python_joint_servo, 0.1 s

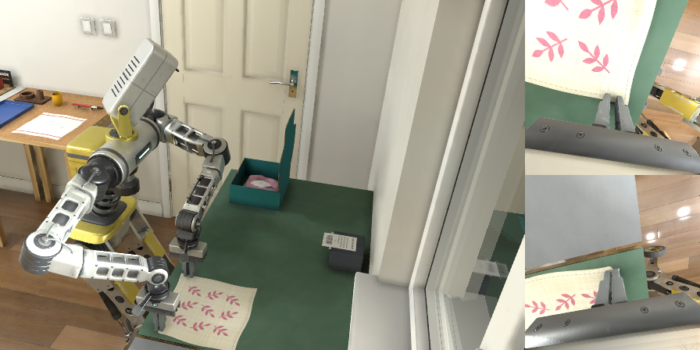R joints 67 87 -92 117 -103 69 -57, 317 -391 13, 0 -1 -100, -100 0 0, 2. L joints 88 -18 -112 77 93 -69 6, 318 -159 15, 0 0 -100, -100 0 0, 10. Torso joints 371. Base. Camera 783 -1314 1124, -17 84 -51, 97 23 5
right.servo_j([1.173, 1.516, -1.603, 2.046, -1.800, 1.207, -0.999])
right.gripper.move(0.002)
left.servo_j([1.528, -0.318, -1.948, 1.352, 1.615, -1.204, 0.101])
left.gripper.move(0.010)
torso.move(0.371)
base.move(0.000, 0.000, 0.000)

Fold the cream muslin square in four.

right.servo_j([1.170, 1.513, -1.606, 2.042, -1.804, 1.202, -0.999])
right.gripper.move(0.000)
left.servo_j([1.539, -0.322, -1.938, 1.359, 1.623, -1.220, 0.109])
left.gripper.move(0.017)
